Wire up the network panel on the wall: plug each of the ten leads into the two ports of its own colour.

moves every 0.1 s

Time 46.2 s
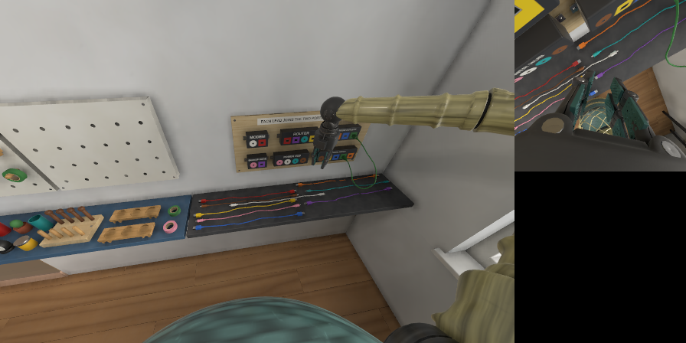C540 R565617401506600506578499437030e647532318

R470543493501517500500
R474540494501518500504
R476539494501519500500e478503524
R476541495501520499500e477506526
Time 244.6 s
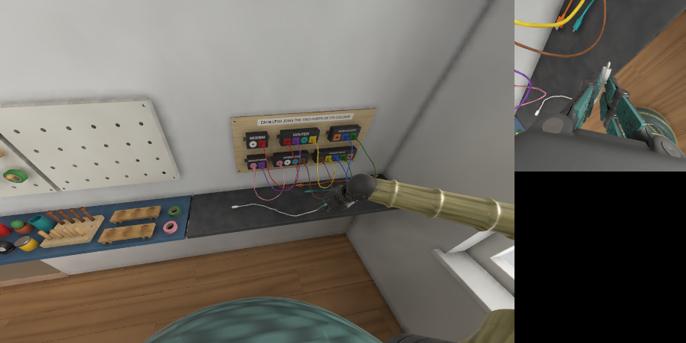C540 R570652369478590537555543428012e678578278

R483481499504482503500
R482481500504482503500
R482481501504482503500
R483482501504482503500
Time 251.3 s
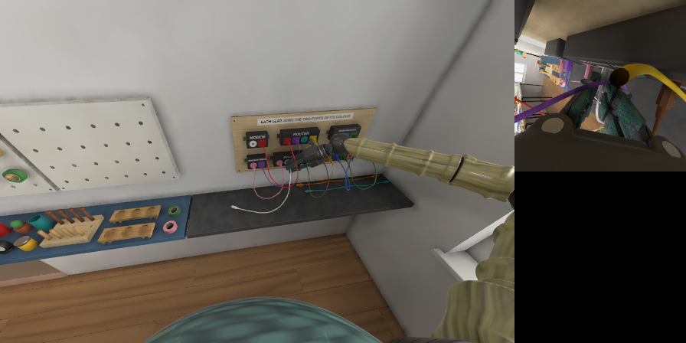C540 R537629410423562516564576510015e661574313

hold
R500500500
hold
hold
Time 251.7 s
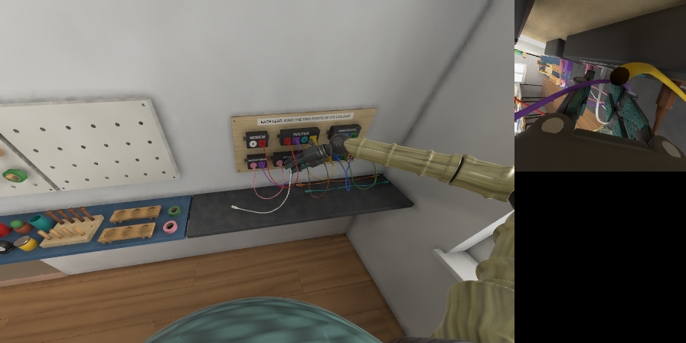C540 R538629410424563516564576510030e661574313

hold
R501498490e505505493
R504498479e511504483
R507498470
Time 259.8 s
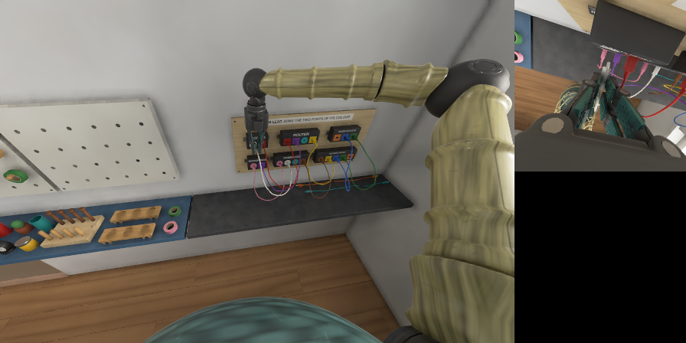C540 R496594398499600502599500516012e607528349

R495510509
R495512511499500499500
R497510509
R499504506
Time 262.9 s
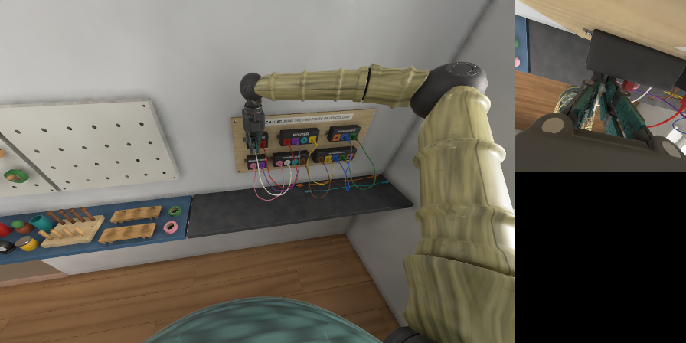C540 R494598404501600500599499516011e601529352

R500500499e504502499
hold
hold
hold
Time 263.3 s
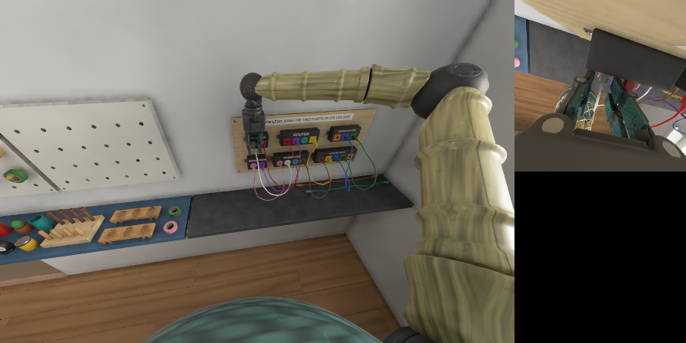C540 R494598404501600501599499516030e602530352

hold
hold
hold
R500491496
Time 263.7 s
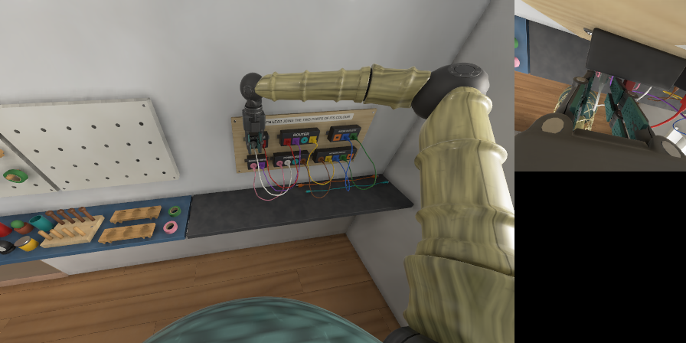C540 R494598403501600501599499516030e602530352

R503482492500499500500
R509481484501494500500
R516487477501490499500e520496488
R523493470501486497500e525501487
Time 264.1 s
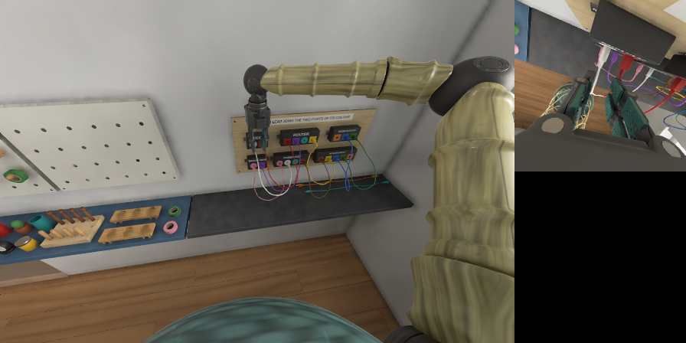C540 R500591396502600503597498526030e607526348

R528498467501483497500e531502483
R529500465501482497500e533503481
R530502465500481497500e533505481
R532509468500481497500e533510481
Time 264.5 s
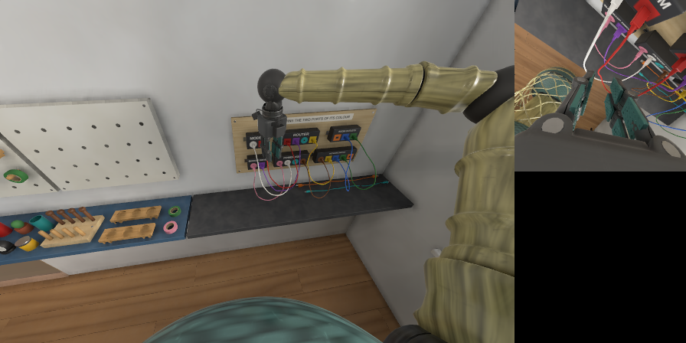C540 R513592381504600506585493551030e622528340

R534517471501482497500e533515481
R534524476501483497500e532519482
R532528481501483497500e530520483
R529531485501482498500e529522483
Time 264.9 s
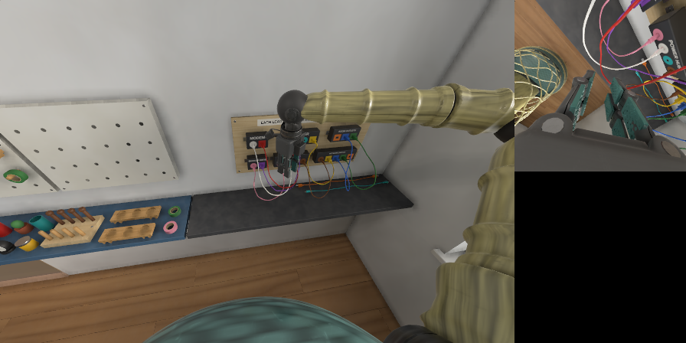C540 R527603371506599510569489572030e636536332

R526532488501482499500e527523483
R526534490501482499500e526526483
R527537491502482499500
R527540493502482499500
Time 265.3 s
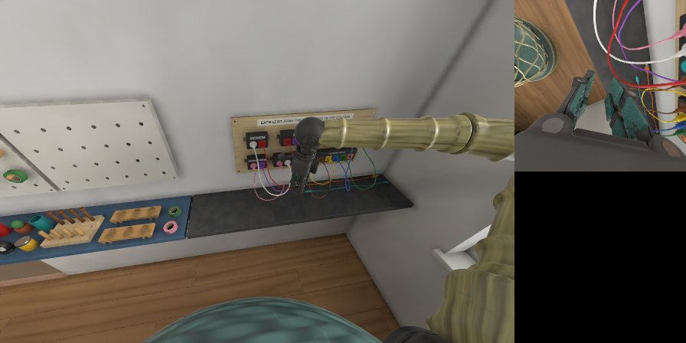C540 R539618367504599513546486587030e649547324

R528543494501482499500
R528545496501482499500e524529477
R527543498502483499500e522528477
R527543501502483499500e519526478
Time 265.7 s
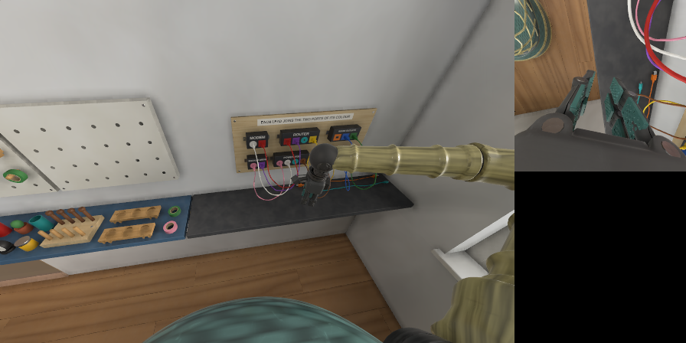C540 R551637366501599516521484596030e659558314

R526541505502482499500e518523478
R525537510502482499500e515520480
R524535514503482499500
R522531520503484499500
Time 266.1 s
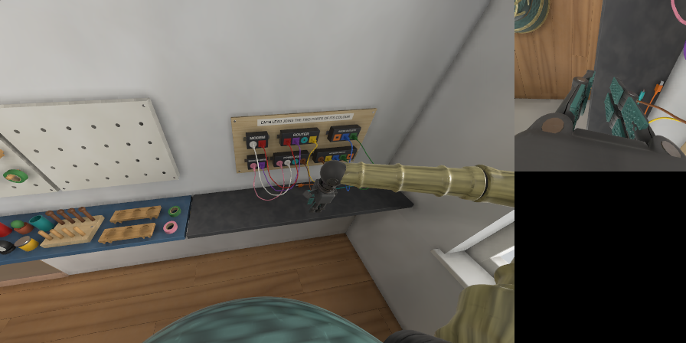C540 R561652370498598518498482598030e665567306

R521528525503486499504
R521525533503491500500
R521522540504497501507
R518517546504500500500e495503511
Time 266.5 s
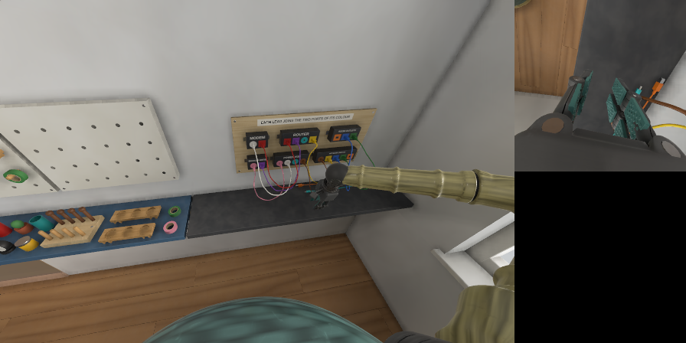C540 R571665386495597522484477596037e666570305

R515512549504501500500e491503516
R512506551504501500500e489501519
R509502549504500500503
R506499540503500500500
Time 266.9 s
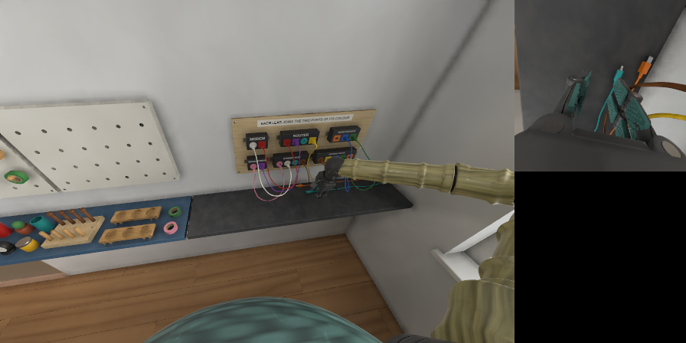C540 R576669407495596527484473595040e661571313

R503499528503501500500
R501497514
R499497504
R498498501
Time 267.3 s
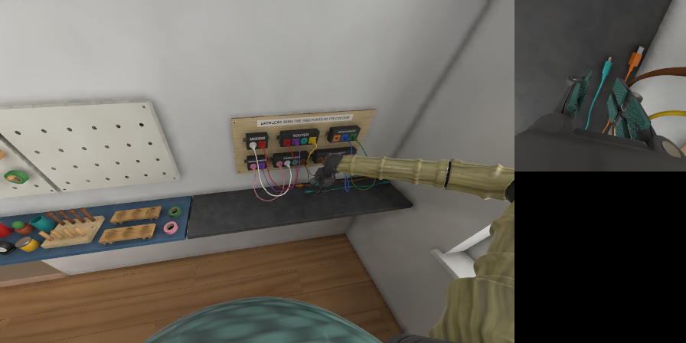C540 R577669412495596529485471594040e659571316

R498499500500500500500
R499499500
hold
R500499500
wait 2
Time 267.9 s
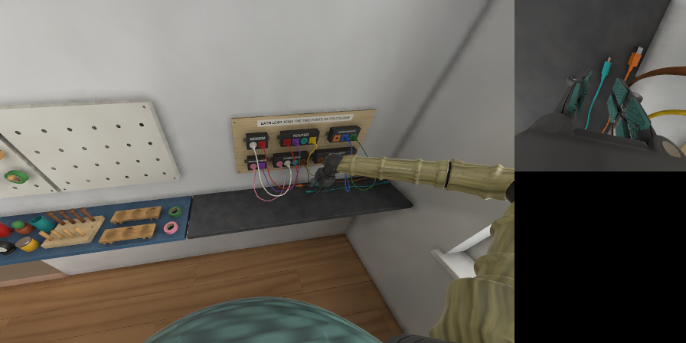C540 R577669412495596529485471594040e659571316

R498507504497500499486e496506506
R496515508495500499482
R495518508
R497515507498500499500
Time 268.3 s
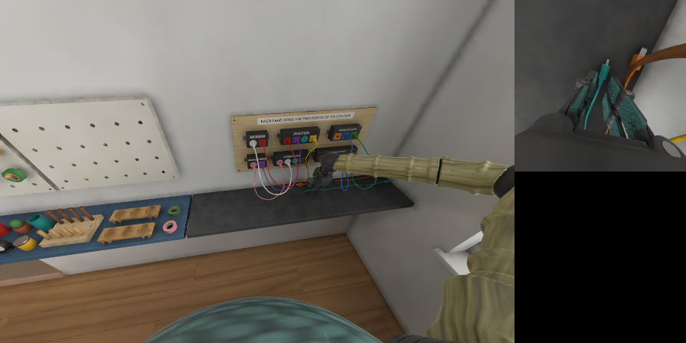C540 R576672415496597525485474595022e656571320

R499510502
R499504501498499500500
hold
R498500501
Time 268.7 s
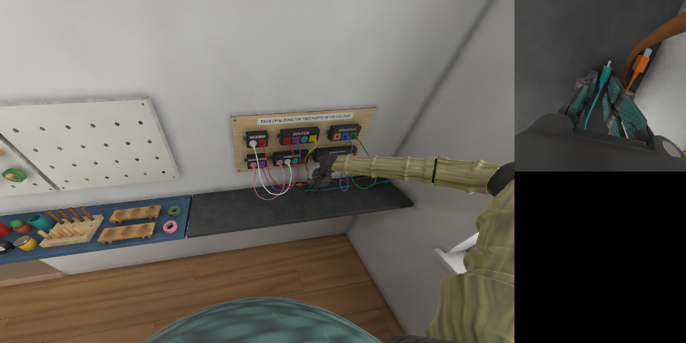C540 R576674416496597524484476596022e655571322

hold
R498500500500500500478
R500500500
hold
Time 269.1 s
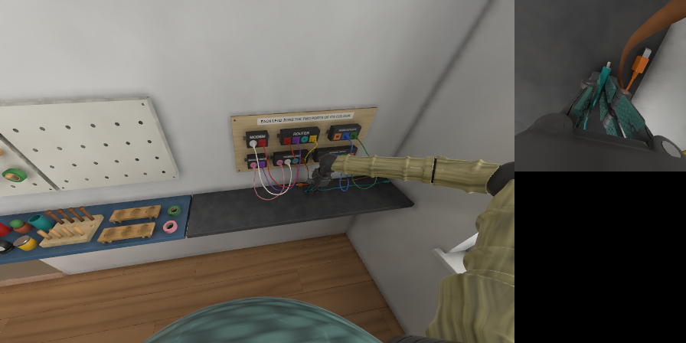C540 R576674416496597524484476596012e654571322

R500500500
hold
hold
R500491495
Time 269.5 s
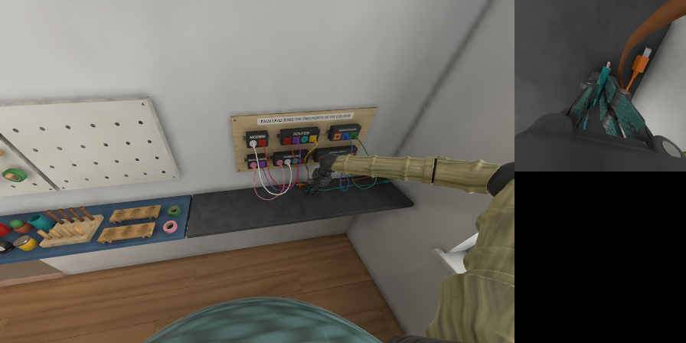C540 R576674416496597524484476596012e655571322

R501482489
R500476481499500501500
R497477473499500501500e514498480
R492484461498500503500e516502476
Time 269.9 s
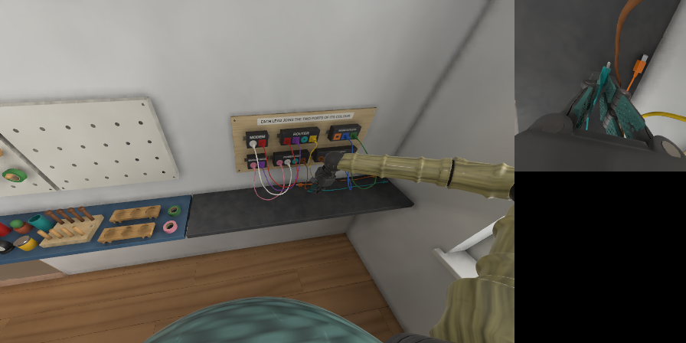C540 R575666408494597523484476596012e659569316

R489492451496499505500e518504472
R488496447496499506500e518506470
R487495446495499506500e517507470
R484490447494499507500
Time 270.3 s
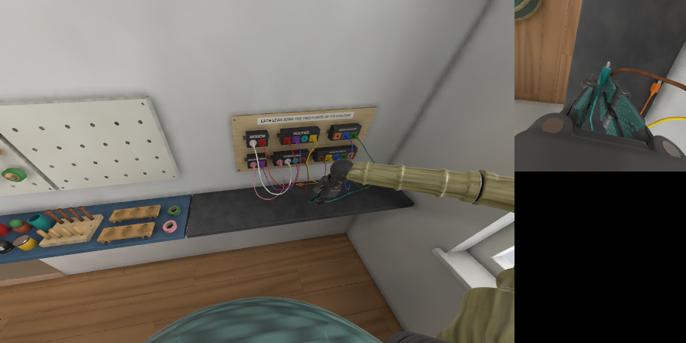C540 R570661384485597517485480597012e667571303

R483484452494500508500
R486485467496507507500
R491490483498514505500
R493492492499518503500
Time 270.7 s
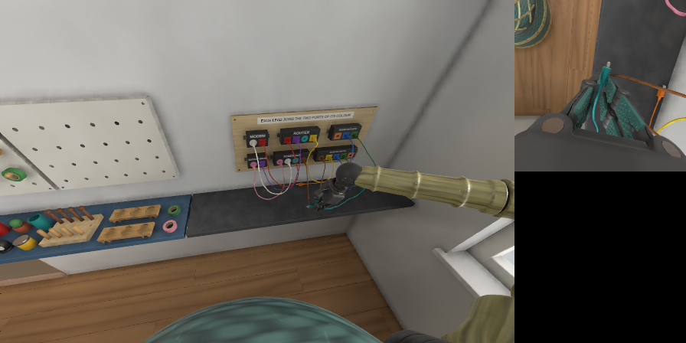C540 R565655372479596517501483599012e672572294

R493491494499519503500
R493489495500519503500
R493487497500518504500
R493486500500518504500
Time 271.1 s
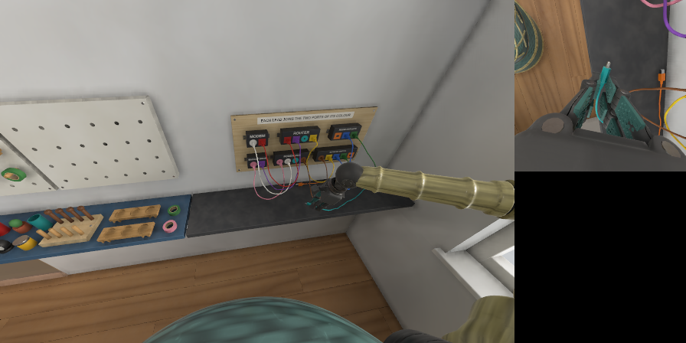C540 R562650370479595523529484594012e672571292

R493486501500518503500
R493486502500519503500
R493485503500519503500
R493485504500519503500
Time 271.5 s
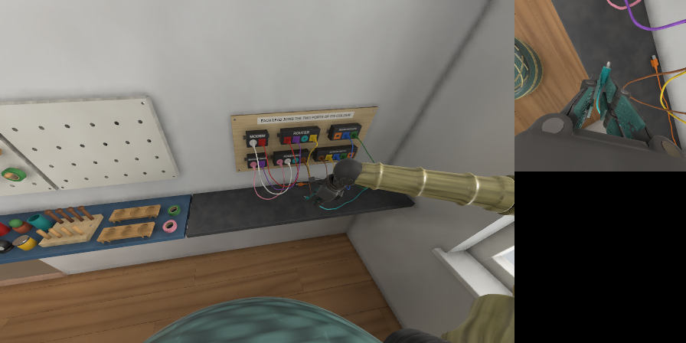C540 R559644371482594528555486582012e671569294

R493486504500518503500e498498507
R493487504500518504500
R494488505500519504500
R495489506500519503500
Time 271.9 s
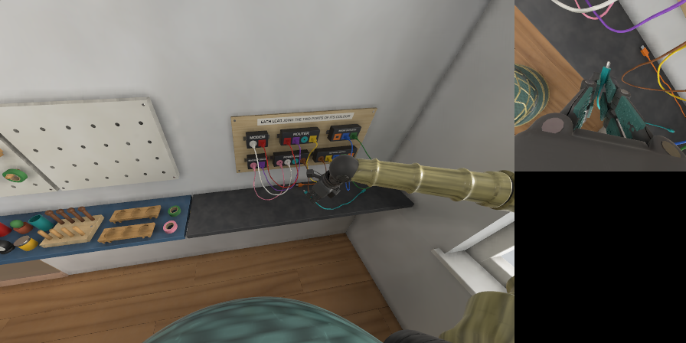C540 R557640373486594532577489563012e670569298

R494489507501518503500
R493487510502518504500
R492485515503518505500
R490484524505517506500
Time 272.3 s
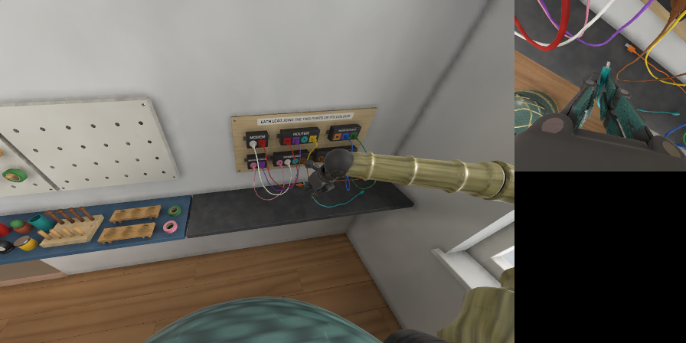C540 R554634379490592539591493540012e667566303

R489486533507516506500
R489490537507515507500e487498521
R491494538507514507500
R493497535506510505500
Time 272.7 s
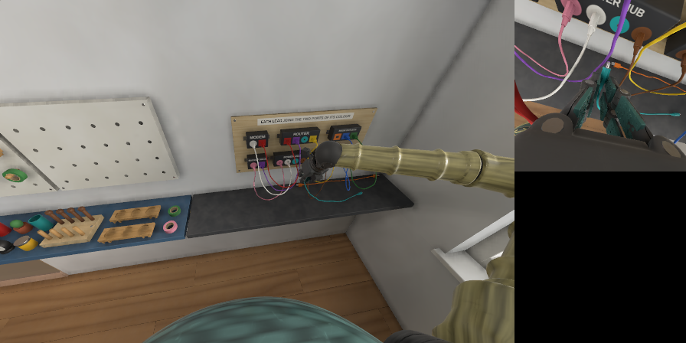C540 R550630395491586550598500519012e662564311

R494499531504505502500
R495501527
R496503522
R498502512
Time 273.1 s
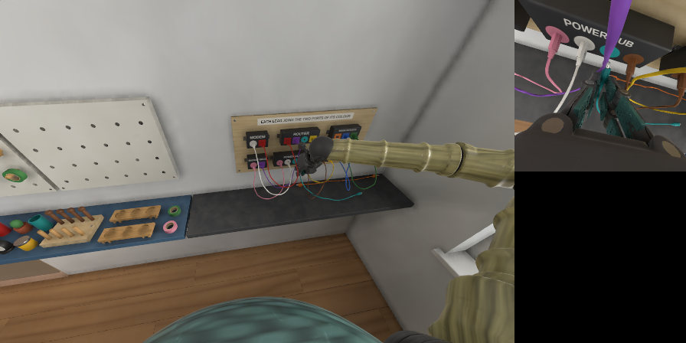C540 R548631406492585552599500516012e657563318

hold
hold
hold
hold
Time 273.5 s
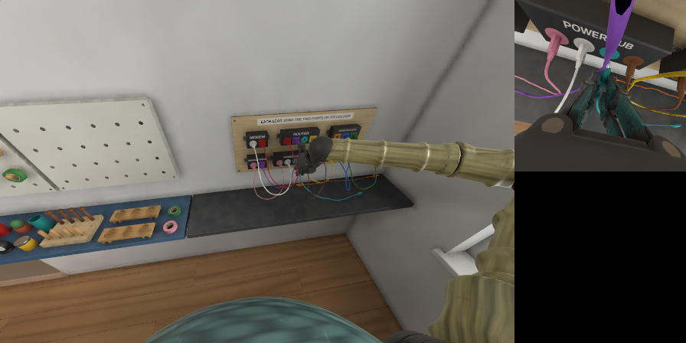C540 R548631406491585552599500516012e656562319

R499502505
R498503509499500499500
R497504510e493502509
R497503508
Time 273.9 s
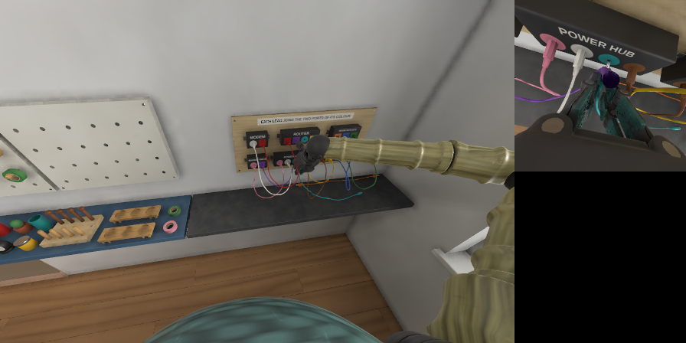C540 R547632409492586551599499516012e655562321

R499501506
hold
R500496503
R500492502
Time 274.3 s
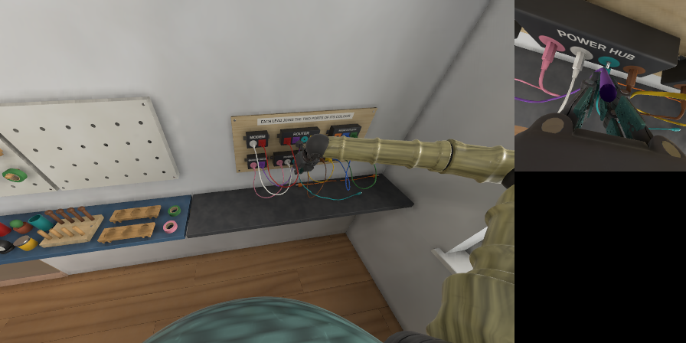C540 R547632410492586550599499517012e654562322

R500488501
R500486501
R499487502
R499491504
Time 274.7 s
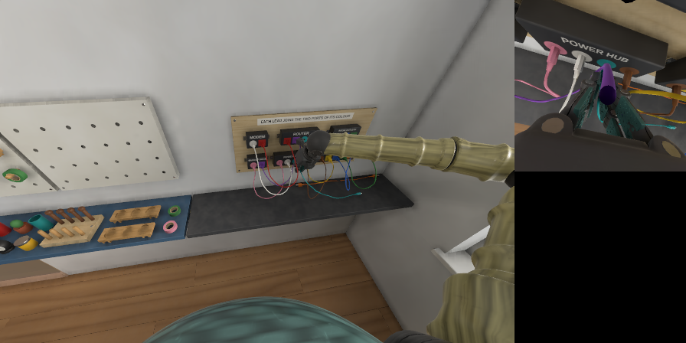C540 R547629410492586550599499516012e654561321

hold
hold
R498498504
hold
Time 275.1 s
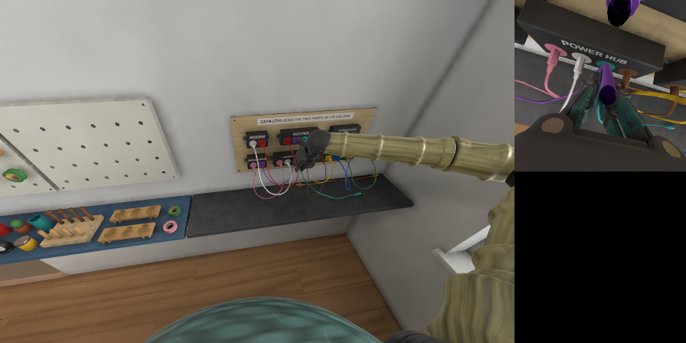C540 R547628410492586551599499516012e654561321

R498498503
hold
R498498504
R498498506
R497498509
R497498511
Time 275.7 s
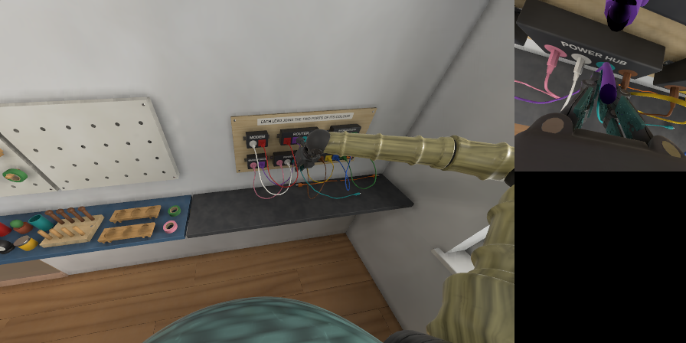C540 R547628411492586551599499516012e654561322

R497499511
R498501509
R499503509
R499502509
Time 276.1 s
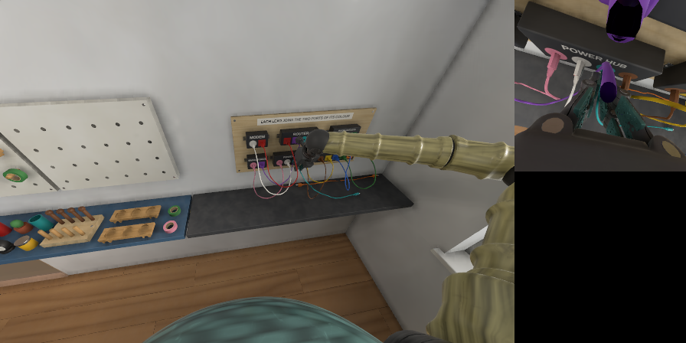C540 R546628412492585551599500516012e653561323

R499500509
hold
hold
R499500504
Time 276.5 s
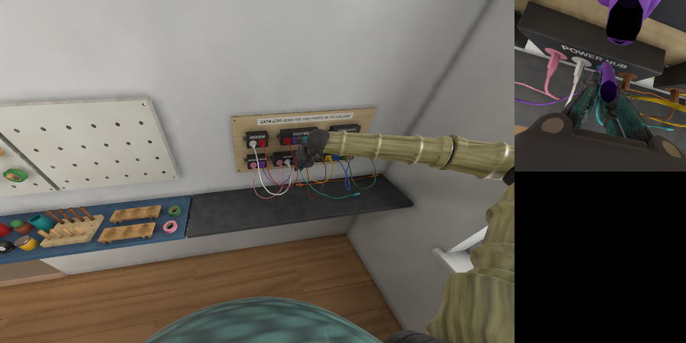C540 R546628412492586551599500516012e653560323

R500500499
R500500498
R500500498
hold
R500500499
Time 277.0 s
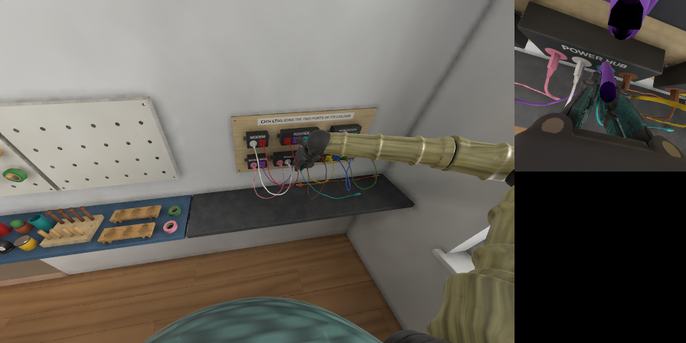C540 R547628411492585552599500516012e654560321

hold
R500500503e498503503
R499500506
R499500503
